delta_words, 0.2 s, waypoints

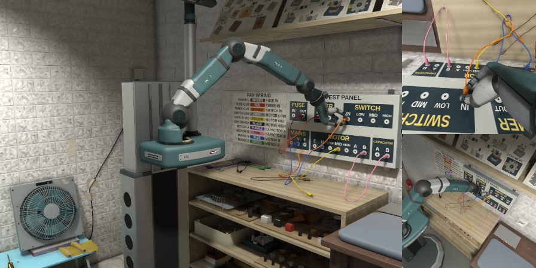R 622 156 1570, 98 18 8, -20 95 23, 6, tips 15 31 124, 15 62 125, 7 43 73. Base. Camera 457, 0 14 99, 100 1 0

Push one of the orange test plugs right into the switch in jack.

R close 6t500505500i501495500m500500500 B500500500
